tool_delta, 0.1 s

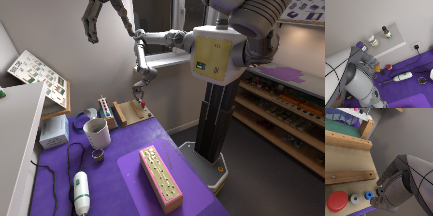R -194 627 1036, 0 100 -1, -97 0 24, 17, tips 15 27 134, 16 74 135, 7 47 80, -11 43 72. L -149 81 494, 0 100 0, 74 0 67, 104, tips 9 10 133, 25 -112 135, 6 -113 135, -11 -113 131. Base. Camera 687, -1 58 82, 100 1 0

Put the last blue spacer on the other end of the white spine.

R495496514500499500500t500500500i501500500m500500500r500500500 L500499500 B500500500
